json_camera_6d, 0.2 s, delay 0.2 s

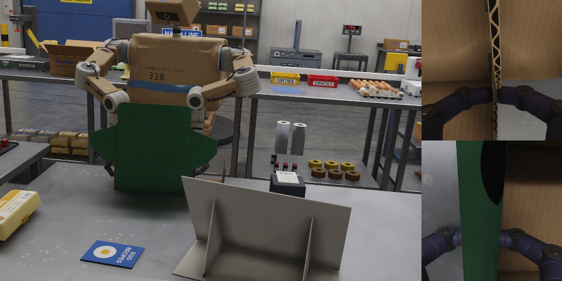R -343 147 1729, 1 96 29, 100 0 -3, 5, tips 0 -21 130, 0 1 127. L -69 136 1682, -6 99 -8, 100 6 -1, 0, tips 0 9 130, 0 -5 131. Base. Camera 693, 6 -95 -30
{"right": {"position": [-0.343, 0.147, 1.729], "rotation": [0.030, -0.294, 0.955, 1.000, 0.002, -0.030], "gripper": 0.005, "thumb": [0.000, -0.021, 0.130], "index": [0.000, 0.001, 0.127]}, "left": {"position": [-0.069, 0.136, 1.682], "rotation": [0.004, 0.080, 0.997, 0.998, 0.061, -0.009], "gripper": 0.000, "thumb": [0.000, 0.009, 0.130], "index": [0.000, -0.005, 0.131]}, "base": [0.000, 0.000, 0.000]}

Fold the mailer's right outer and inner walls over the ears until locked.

{"right": {"position": [-0.344, 0.164, 1.736], "rotation": [0.030, -0.298, 0.954, 0.999, -0.005, -0.033], "gripper": 0.002, "thumb": [0.000, -0.019, 0.129], "index": [0.000, 0.000, 0.127]}, "left": {"position": [-0.068, 0.138, 1.683], "rotation": [0.002, 0.077, 0.997, 0.998, 0.056, -0.006], "gripper": 0.000, "thumb": [0.000, -0.003, 0.123], "index": [0.000, 0.018, 0.111]}, "base": [0.000, 0.000, 0.000]}
